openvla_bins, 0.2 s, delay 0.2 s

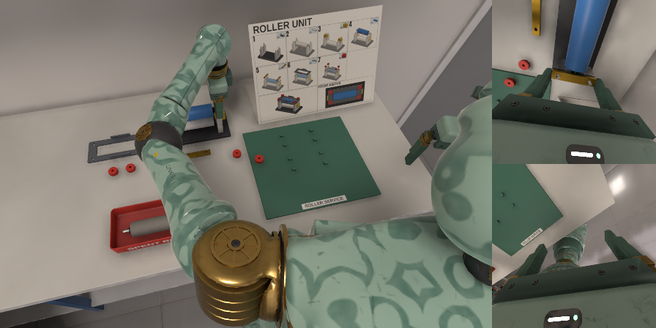R 424 -3 612, -1 53 85, 99 14 -8, 110. L -87 -182 841, -4 53 85, -23 -83 50, 80. Base. Camera 1584, 0 -53 -85

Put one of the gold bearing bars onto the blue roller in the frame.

128 128 128 128 128 128 255 128 129 130 128 128 128 161 128 128 128
